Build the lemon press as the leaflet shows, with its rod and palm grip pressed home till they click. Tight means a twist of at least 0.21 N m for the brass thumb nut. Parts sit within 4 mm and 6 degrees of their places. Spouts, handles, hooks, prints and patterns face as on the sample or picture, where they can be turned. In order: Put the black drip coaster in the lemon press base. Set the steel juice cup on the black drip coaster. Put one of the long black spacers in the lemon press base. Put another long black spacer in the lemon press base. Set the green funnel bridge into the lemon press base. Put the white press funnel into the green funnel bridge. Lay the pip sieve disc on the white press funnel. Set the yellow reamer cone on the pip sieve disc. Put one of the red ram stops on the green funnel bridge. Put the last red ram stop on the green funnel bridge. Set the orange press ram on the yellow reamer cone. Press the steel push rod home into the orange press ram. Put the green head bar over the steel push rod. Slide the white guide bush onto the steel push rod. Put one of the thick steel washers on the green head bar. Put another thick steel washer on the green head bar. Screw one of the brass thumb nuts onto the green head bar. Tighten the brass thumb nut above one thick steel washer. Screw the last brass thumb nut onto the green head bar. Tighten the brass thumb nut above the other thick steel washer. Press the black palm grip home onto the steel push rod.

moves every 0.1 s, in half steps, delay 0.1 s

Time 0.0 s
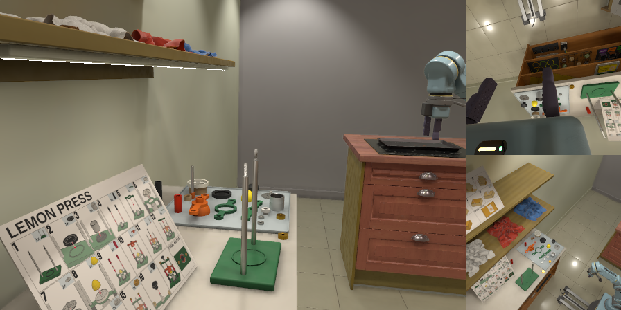C513 R653549525500600500485500401072e719544539

hold
B502500501
B509500503
B518500505
B527500508
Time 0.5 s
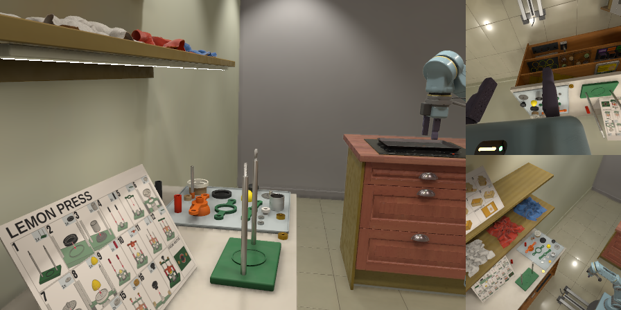C513 R651549525500600500485500401072e718544539

B535500510
B543499513
B550498515
B555498516
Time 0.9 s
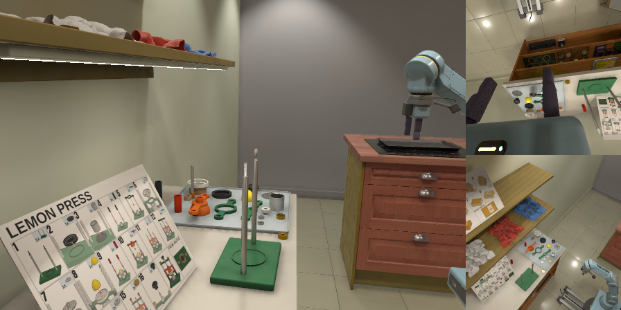C513 R635549523500600500489500401072e704544539

B559498517
B562497519
B565495520
B565494520
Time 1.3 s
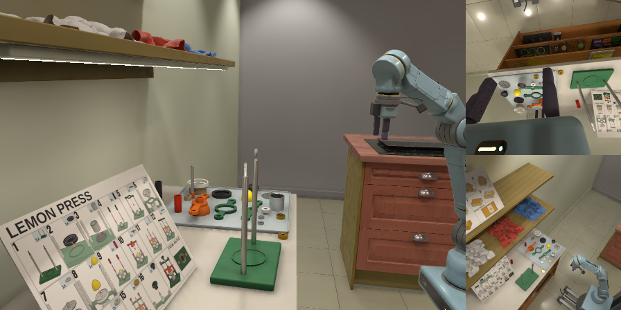C513 R610549520500600500494500400072e678544540

B565493520
B564492520
B561492519
B558492518
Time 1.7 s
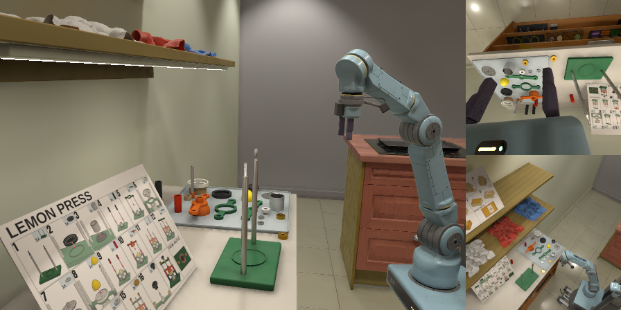C513 R584549518500600500500500400072e650544541

B553491516
B547491514
B539493512
B532494510
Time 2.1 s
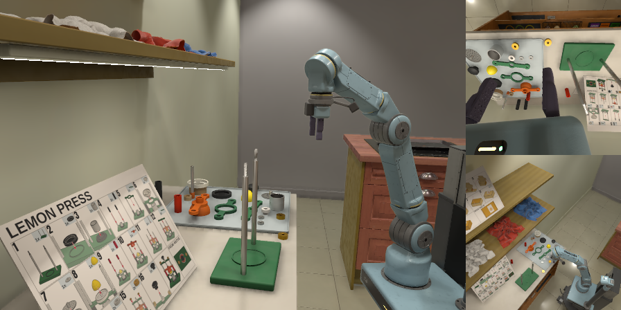C513 R563549516500600500505500400072e627544542

B522495508
B509498506
hold
hold
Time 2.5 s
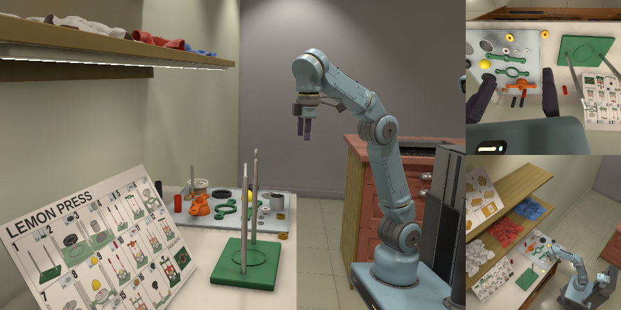C513 R556549514500600500507500400072e617544542

hold
hold
hold
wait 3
Re507490504
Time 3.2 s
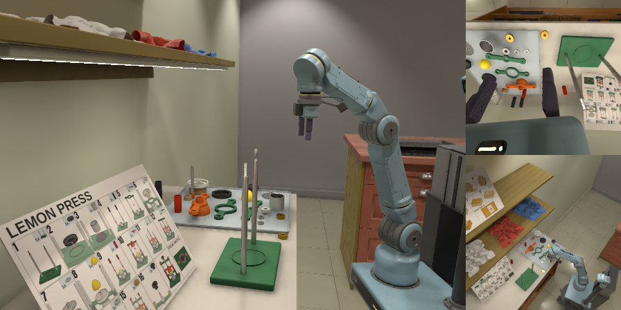C513 R556549514500600500507500400072e618544542

hold
Re513480506
R500502500e515476507
Re515472507
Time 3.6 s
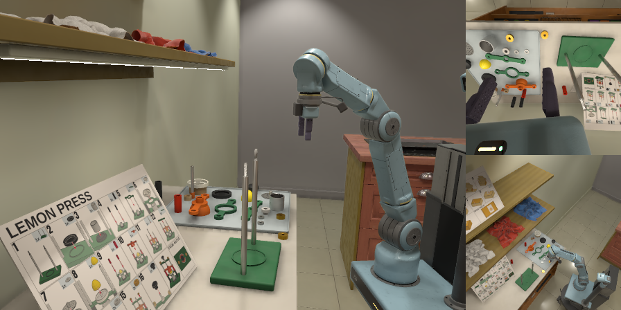C513 R556549514500600500507500400072e619541543

R500502500e515472507
Re515468507
Re515466507
Re515464507
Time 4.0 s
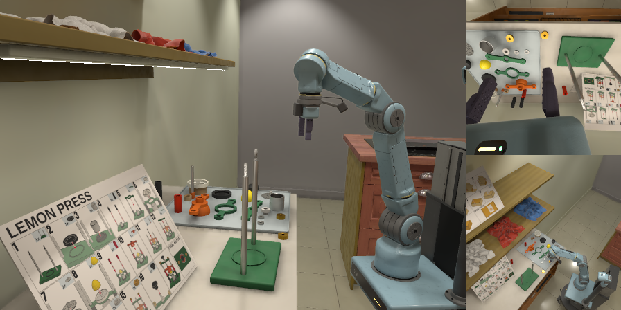C513 R556549514500600500507500400072e623535545

R500500500e515460507
Re515460507
Re515458507
Re513456506
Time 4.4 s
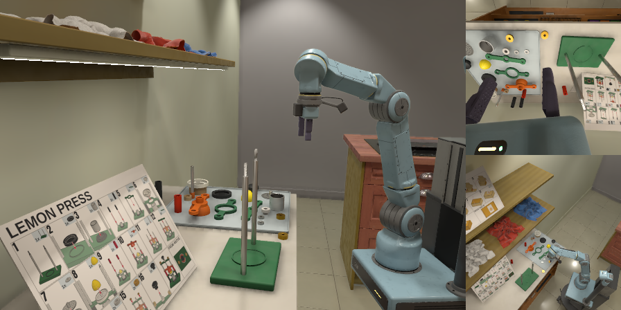C513 R556549514500600500507500400072e626526546

Re511456506
Re511456504
Re510456503
Re508456502
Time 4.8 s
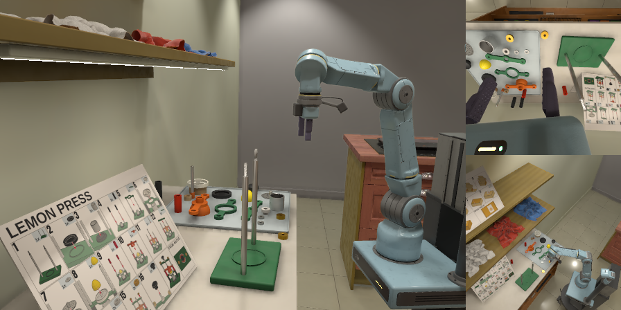C513 R556549514500600500507500400072e629517548

Re508456502
Re506456502
Re503458503
Re501458503
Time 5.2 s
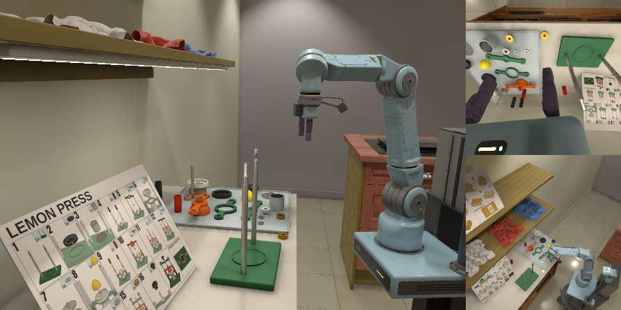C513 R556549514500600500507500400072e630507548

Re502460501
Re500460500
Re500460500
Re498460499
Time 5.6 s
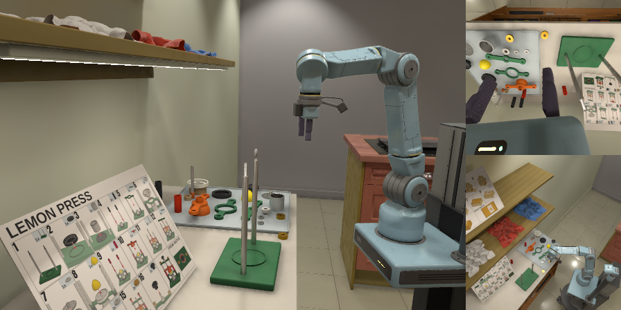C513 R556549514500600500507500400072e631498549

Re498462499
Re496462499
Re497462497
Re495462496
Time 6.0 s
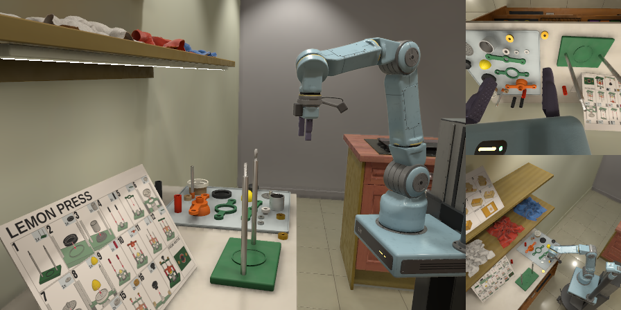C513 R556549514500600500508500400072e630489548

Re494462498
Re492462498
R500498500e492462498
Re492468498
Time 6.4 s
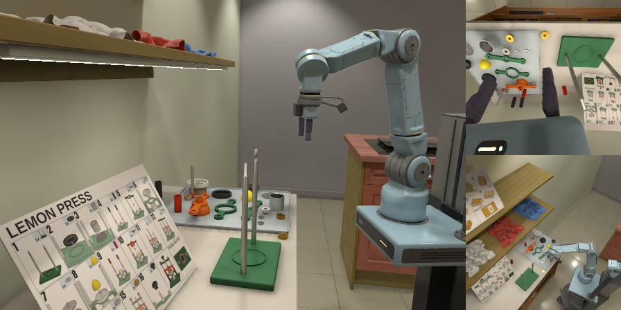C513 R556549514500600500507500400072e629481548

Re495474496
Re495478496
Re494482498
Re496484499
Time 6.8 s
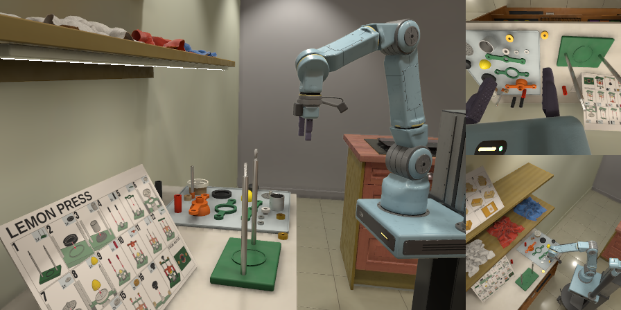C513 R557549514500600500507500400072e628474547

hold
Re496490499
R500498500
hold
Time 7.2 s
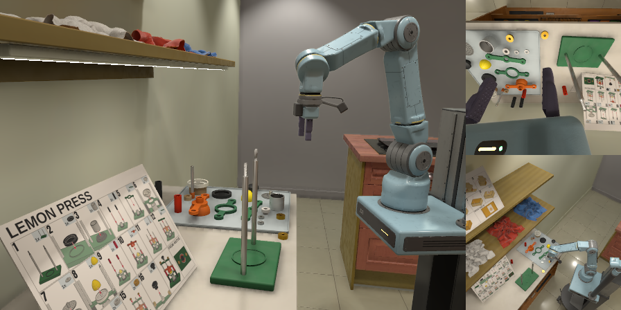C513 R556549514500600500508500400072e627472547

hold
hold
R491500508499518497500
R480504517496538494500
R469506524494550492500
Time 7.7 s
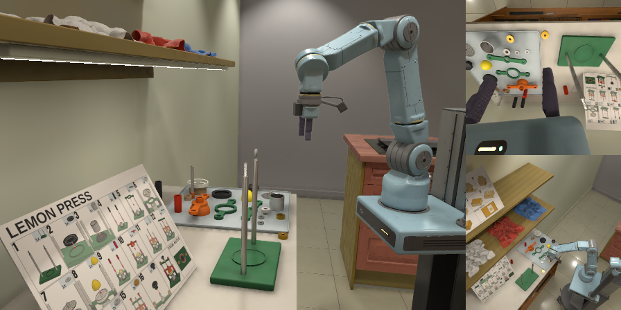C513 R556549515500600500502500400072e626471547

R466506527493558489500
R466508527493564489500
R463510528492564491500
R463510528490564492500
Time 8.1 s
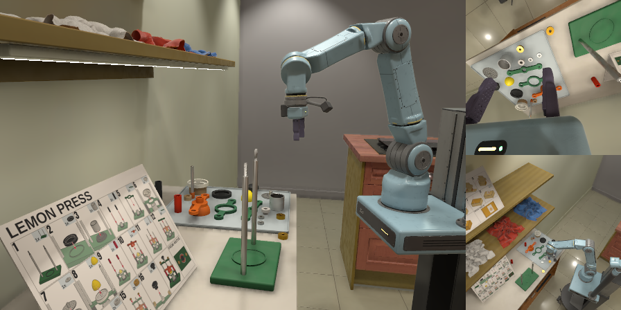C513 R549551520506600493460496409072e620473547

R463510528488564492500
R463510528487562494500
R462512527485564495500
R462514525485562495500
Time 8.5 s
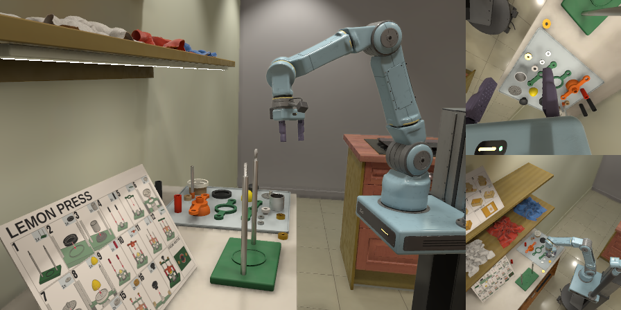C513 R542553526506598483425494435072e614475548

R460514527484562497500
R460514527482560498500
R462516527481562500500
R459516529480562502500
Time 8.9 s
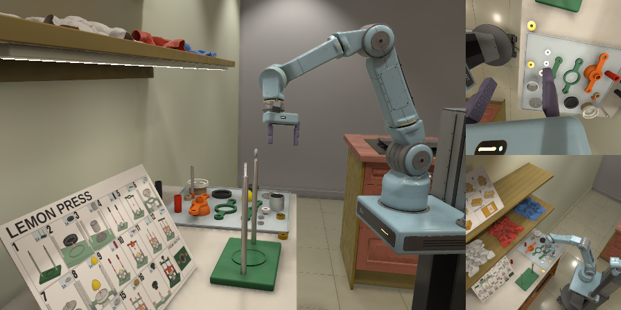C513 R532556532496595468402491484072e610477549

R460516527480560502500
R459518529480560504500
R458518531479562506500
R458518531479562508500
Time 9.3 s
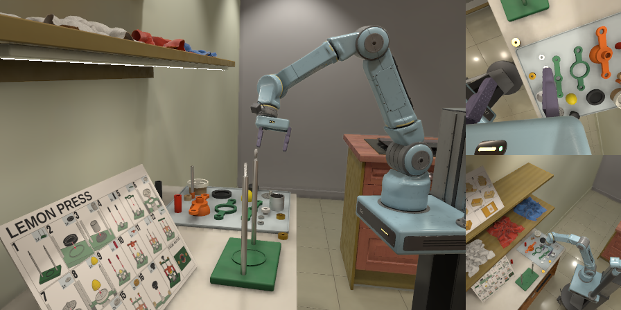C513 R523560539477589461406490532072e607478551

R458520531478560510500
R459520529478560510500
R461520529480558510500
R468518525482548509500
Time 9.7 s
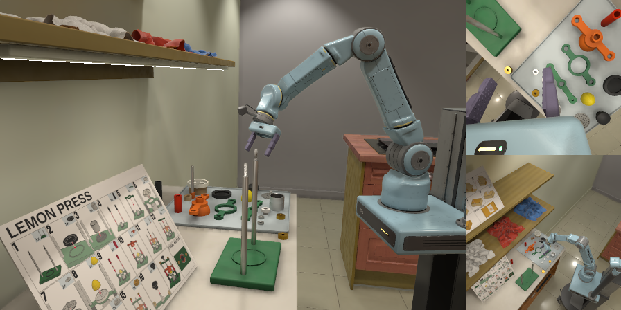C513 R514564546454580463432495573072e605479552

R477512520487536506500
R488506511494520504500
R496502501499506502500
hold
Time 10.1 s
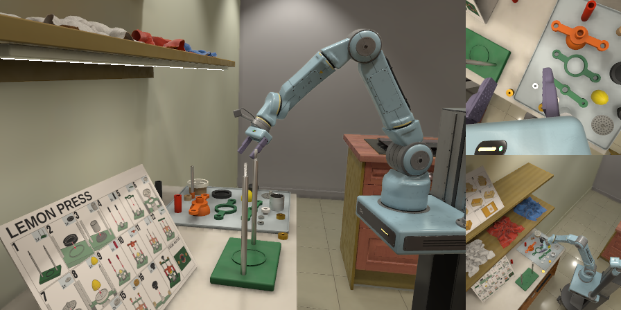C513 R508567550441575470455500589072e603480552

hold
R509506486500498500460
R518512470500498500460
R530520453500500500460
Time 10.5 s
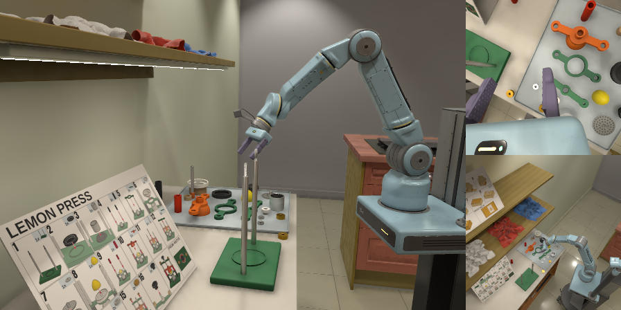C513 R509568549440574470455500589069e603480552

R538528441500500500465
R546536429501498498500
R550540419
R553540414501498498500
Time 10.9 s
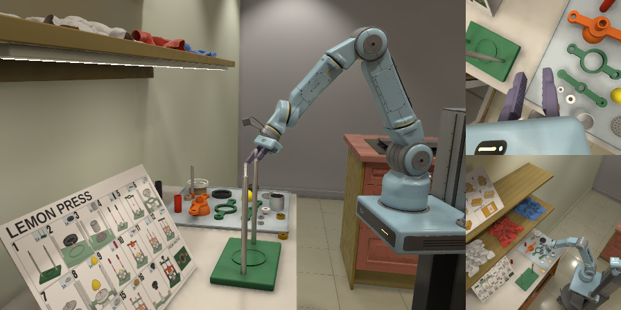C513 R517574536441575470455500589023e606479549

R555540415
R555542415500498500500
R553540416500498500500
R551540416
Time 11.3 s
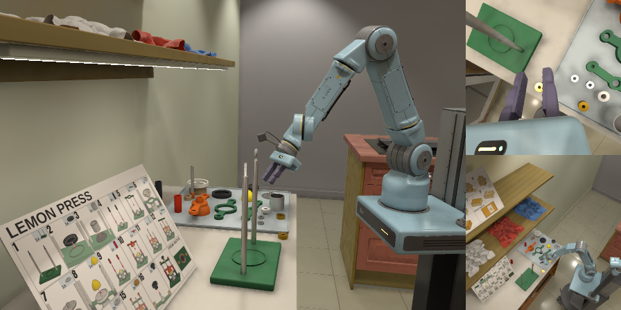C513 R529583517442575469453500588023e608480537

R553540416501498498500
R551542416
R545544416
R526550416501498498500e517544398
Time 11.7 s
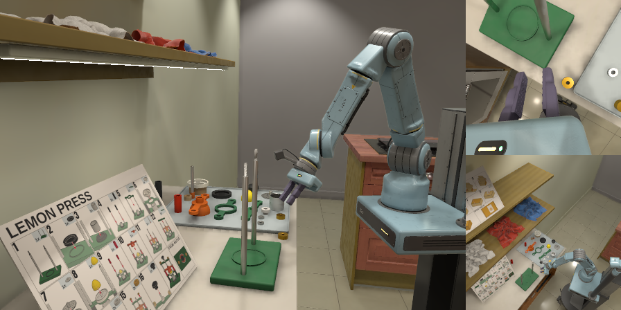C513 R540592499443576469452500588023e612484519

R499554420e507558397
R459554438e475562429
R428548464e443558469
R414538486e429548498
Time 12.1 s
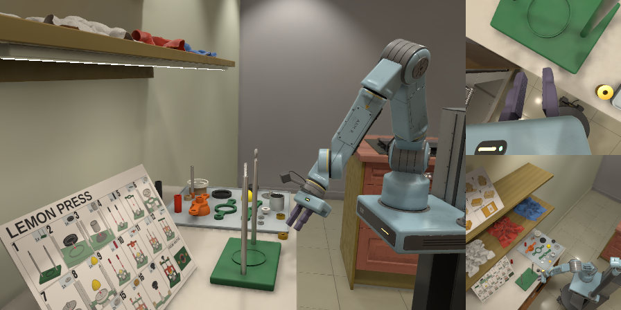C513 R542602483444577469451500587023e613495499

R421526497e433536512
R441516502500498500500e449524515
R463510503
R483504501
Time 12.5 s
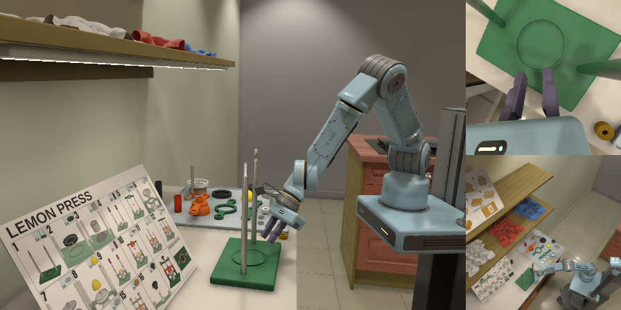C513 R524610480444577469451500587023e599504500

hold
hold
hold
R492508499
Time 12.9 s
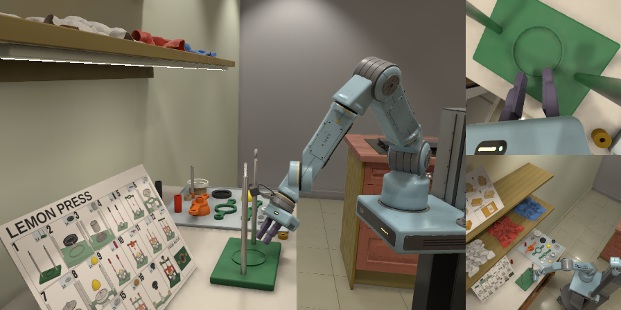C513 R521611480444577468451500587023e597505500

R484516497
R478526495
R476528496498502499500
R484528499
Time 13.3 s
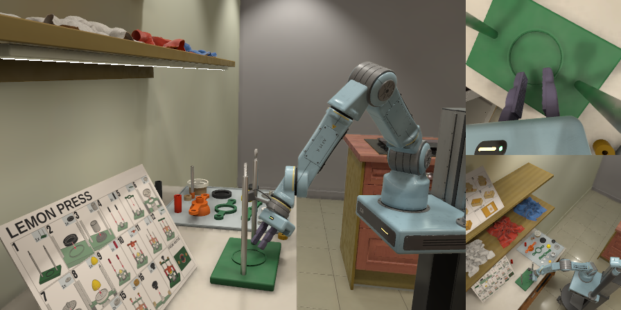C513 R518615479444577468451500587023e594508499

R492520498500500500500
R499510497
hold
hold
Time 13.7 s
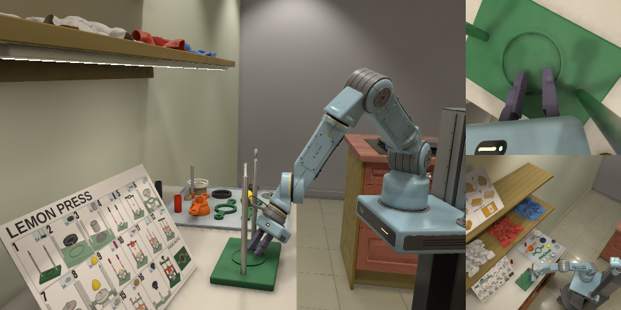C513 R516619479444577468451500587023e592512498

R500500500
R500502500
R500504500
R500508500
R500508500
R500510500
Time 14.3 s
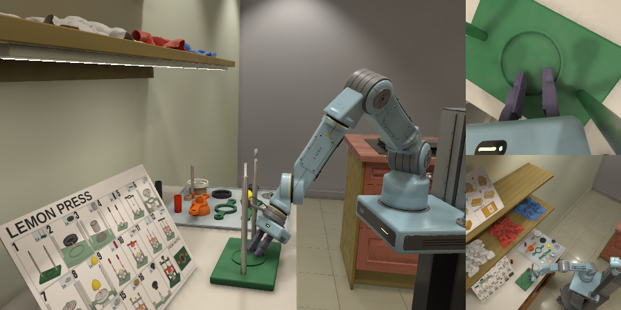C513 R516619479444577468451500587023e591513497

R500500500
hold
hold
hold
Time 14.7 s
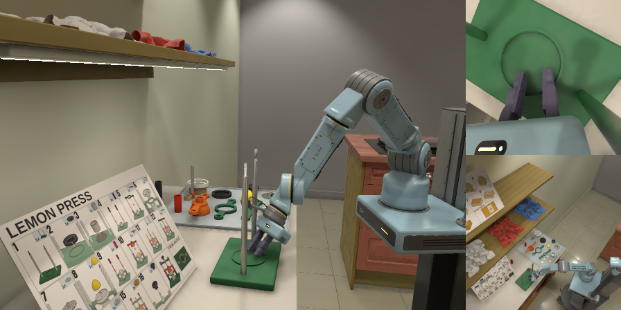C513 R516619479444577468451500587023e592513497

hold
hold
R506500506
R516502516
R524502523
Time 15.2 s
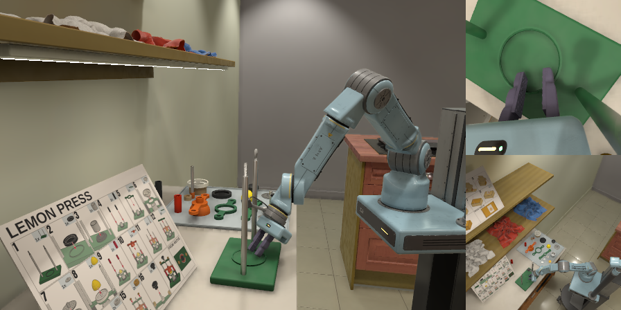C513 R517619480444577468451500587023e592513497

R529504528
R536506539
R535506541
R531506535
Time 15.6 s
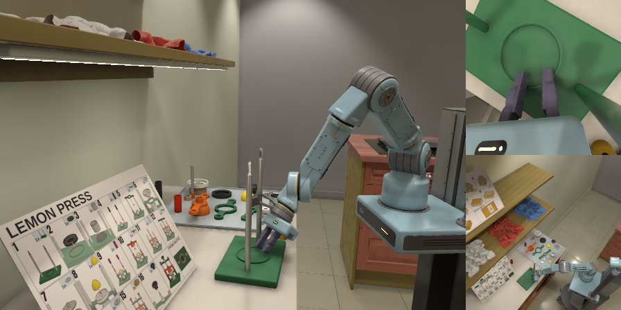C513 R522619484443575467450501587023e594511496

R527506532
R520506523503502497500
hold
hold
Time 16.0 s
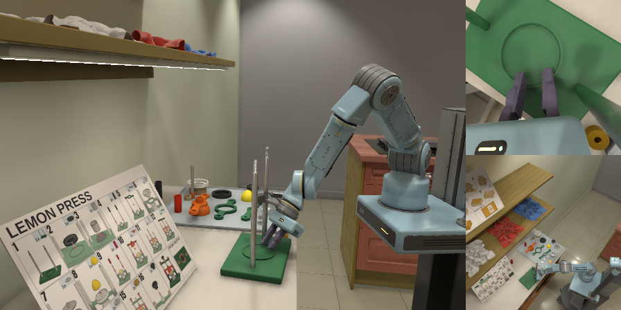C513 R526619488443575467450500587023e596510496

R510506514
R514506515
R514506515
hold
hold
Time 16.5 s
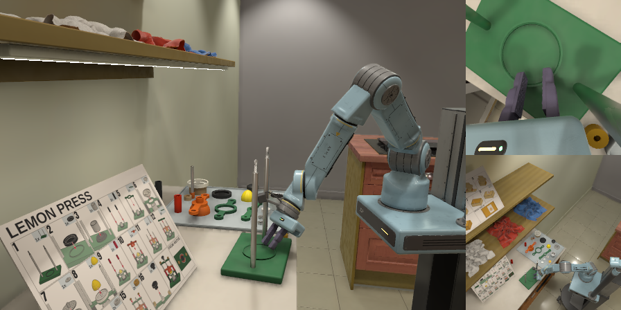C513 R526619488443575467450501587023e596510496

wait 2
R504502508
R500492506
R501472504
R508454501
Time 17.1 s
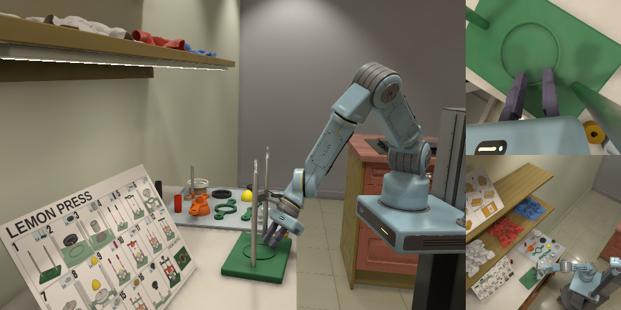C513 R526617489444576468451500587023e596509497

R542464501500504500500
R577484504500506500500
R594496510500510500500
R586502528500514500500e565494462
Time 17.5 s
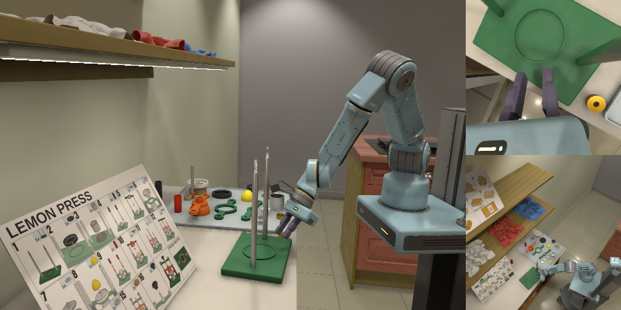C513 R538611490443576470454500589023e605501497

R550504561502518501500e534504473
R505506588503522499500e490508497
R469506599501524498500
R453504598500522500500
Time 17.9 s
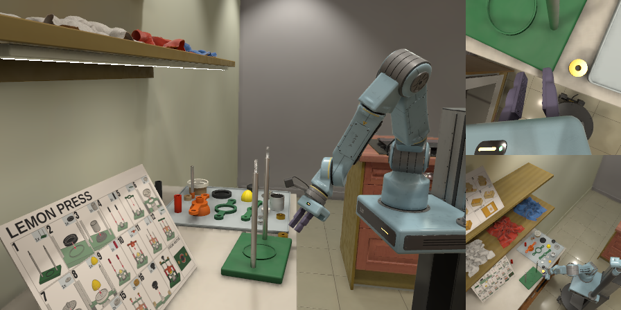C513 R545612505439577479467500594023e612501493

R448502594500520500500
R444504593500520500500
R445504591500520500500
R447502592500520500500
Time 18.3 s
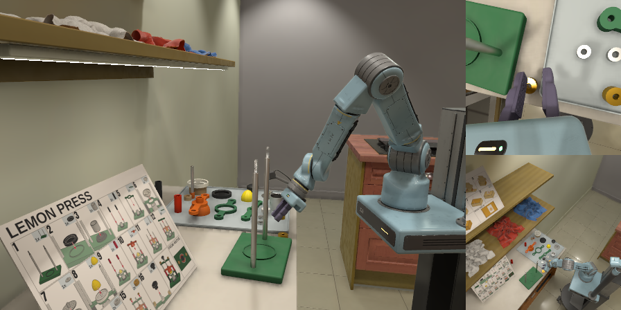C513 R534612526437577489483500598023e599503501

R447502592500520500500
R447502592500520500500
R444502593500520500500
R446502594500520500500
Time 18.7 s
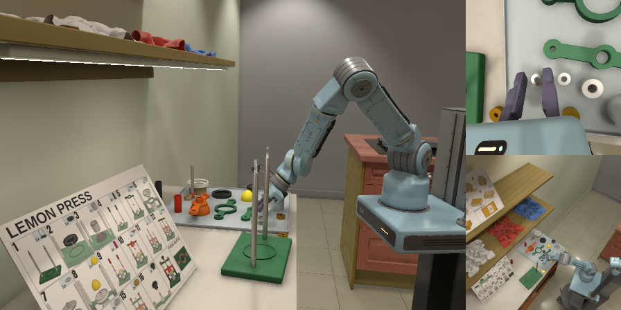C513 R522613546436577498498500600023e587505511

R447502592500520500500
R447502590500520500500
R446502594500520500500
R446502594500520500500
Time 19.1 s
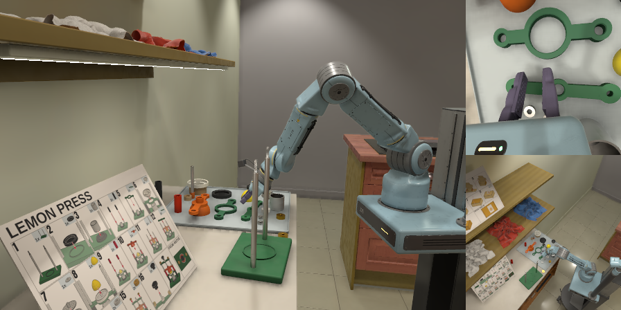C513 R510613567437577508513500599023e577508524

R447502590500520500500
R450502587500520500500
R459502575500516500500
R465500562501512503500
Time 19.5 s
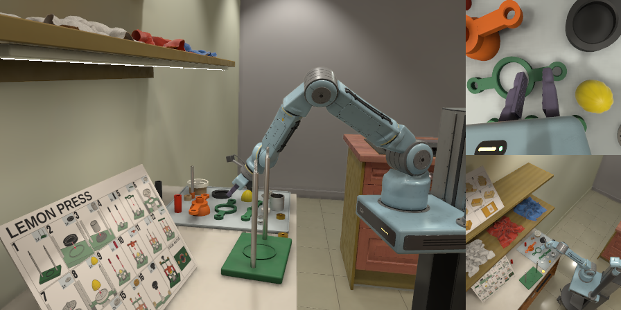C513 R499614587439577518528500596023e569512538

R472500548501510503500
R477502537500508500500
R488500523
R498498508500502500500
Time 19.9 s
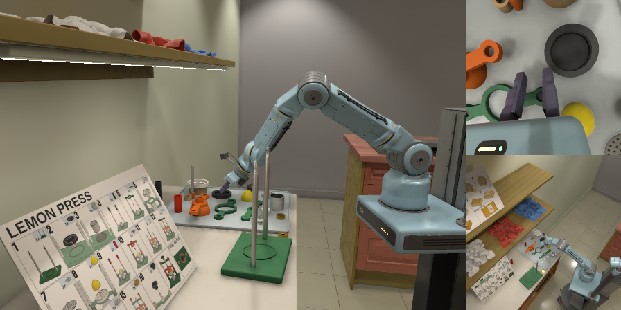C513 R493614597440577522535500594023e566515548

hold
hold
hold
hold
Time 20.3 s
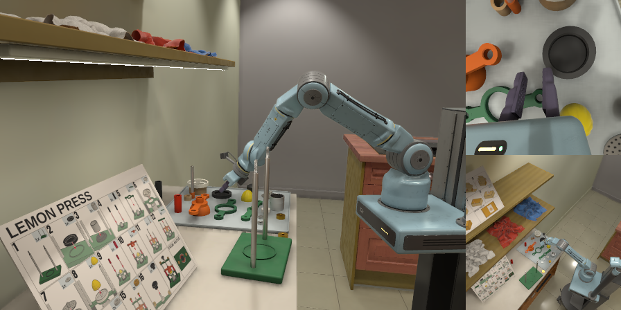C513 R493614597440577523535500594023e566515549

R501502498
hold
R500502500
hold
hold
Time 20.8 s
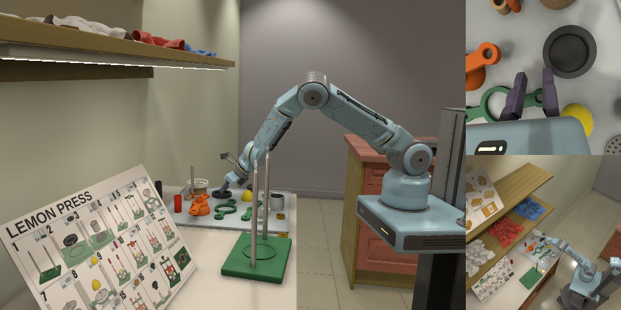C513 R493614597440577523535500594023e566515548

hold
R491506510500500500503
R483512520
R478522529
R477528526
